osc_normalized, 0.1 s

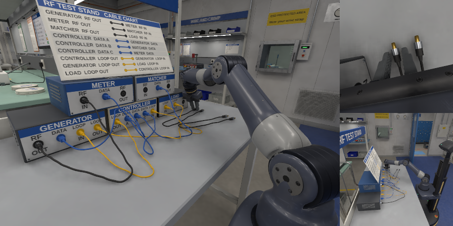R 618 -408 18, -1 -42 -91, -100 0 1, 24. Base. Camera 87 426 319, 63 -71 -33, -74 -67 2

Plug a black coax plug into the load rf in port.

[-0.001, 0.001, -0.003, -0.003, -0.004, 0.000, 0.57, 0.000, 0.000, 0.000]
